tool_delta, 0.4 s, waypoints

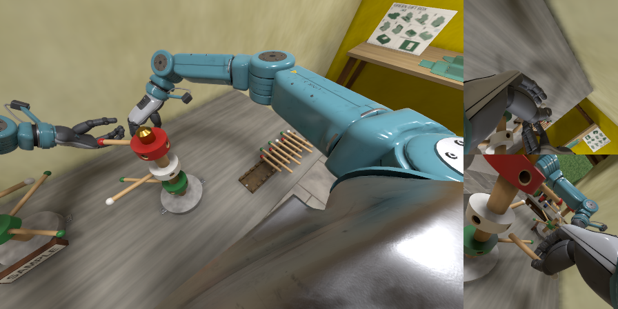R -264 372 346, -12 99 -11, -73 -17 -66, 8, tips 15 36 124, 21 59 125, 4 58 125. L -371 340 371, 75 0 66, 2 -100 -2, 20, tips 15 -29 124, 21 -64 126, 4 -64 125. Base. Head -36 53. Camera 582, 0 80 60, 100 0 0

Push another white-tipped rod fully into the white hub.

R501516497499500499492t500508498i499494498m500497498 L499500500500500500501t500500500i500500500m500499500 B500500500
